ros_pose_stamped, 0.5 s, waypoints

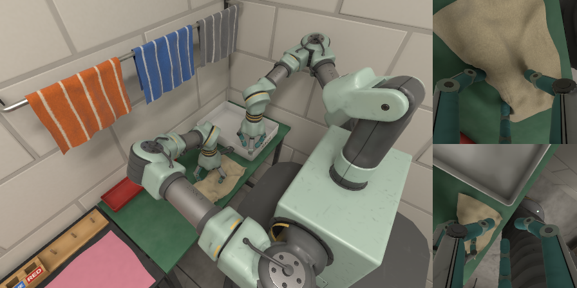R 357 -213 944, 0 0 -100, -100 0 0, 39, tips 0 -28 146, 23 14 147, -24 14 146. L 443 -62 843, 0 -1 -100, -100 -4 0, 73, tips 0 45 147, 38 -21 146, -39 -22 146. Base. Camera 49 362 1625, 45 -53 -72, -78 -62 -3
right_pose: {position: {x: 0.3573, y: -0.2135, z: 0.9441}, orientation: {x: 0.707, y: -0.707, z: -0.001, w: 0.001}}
right_gripper: {position: 0.0391}
right_thumb: {thumb_x: 0.0000, thumb_y: -0.0280, thumb_z: 0.1465}
right_index: {index_x: 0.0235, index_y: 0.0135, index_z: 0.1466}
right_middle: {middle_x: -0.0238, middle_y: 0.0138, middle_z: 0.1464}
left_pose: {position: {x: 0.4434, y: -0.0617, z: 0.8430}, orientation: {x: 0.721, y: -0.693, z: 0.002, w: 0.004}}
left_gripper: {position: 0.0727}
left_thumb: {thumb_x: 0.0000, thumb_y: 0.0446, thumb_z: 0.1466}
left_index: {index_x: 0.0380, index_y: -0.0215, index_z: 0.1461}
left_middle: {middle_x: -0.0391, middle_y: -0.0218, middle_z: 0.1465}
base: {forward: 0.0000, left: 0.0000, turn_left: 0.000}

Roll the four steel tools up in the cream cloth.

right_pose: {position: {x: 0.3573, y: -0.2137, z: 0.9441}, orientation: {x: 0.707, y: -0.707, z: -0.001, w: 0.001}}
right_gripper: {position: 0.0396}
right_thumb: {thumb_x: 0.0000, thumb_y: -0.0283, thumb_z: 0.1463}
right_index: {index_x: 0.0238, index_y: 0.0136, index_z: 0.1467}
right_middle: {middle_x: -0.0241, middle_y: 0.0139, middle_z: 0.1465}
left_pose: {position: {x: 0.4449, y: -0.0615, z: 0.8664}, orientation: {x: 0.724, y: -0.690, z: -0.001, w: 0.000}}
left_gripper: {position: 0.0845}
left_thumb: {thumb_x: 0.0000, thumb_y: 0.0501, thumb_z: 0.1466}
left_index: {index_x: 0.0435, index_y: -0.0246, index_z: 0.1462}
left_middle: {middle_x: -0.0435, middle_y: -0.0249, middle_z: 0.1465}
